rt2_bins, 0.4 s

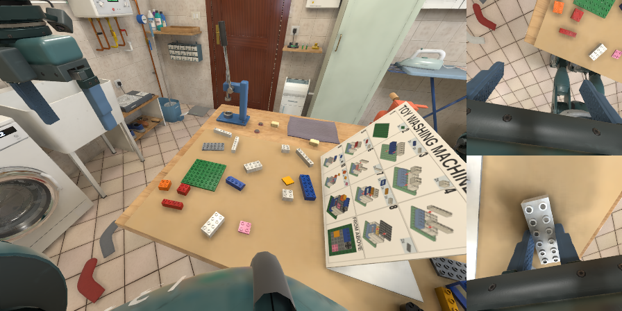R 525 -516 32, 0 0 -100, 38 -92 0, 30. L 333 328 336, 0 0 -100, 0 -100 0, 110. Base. Camera 112 14 488, 74 12 -66, 16 -99 0

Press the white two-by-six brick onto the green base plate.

0 128 128 160 128 128 130 255 128 128 128 128 128 128 0 128 128 128
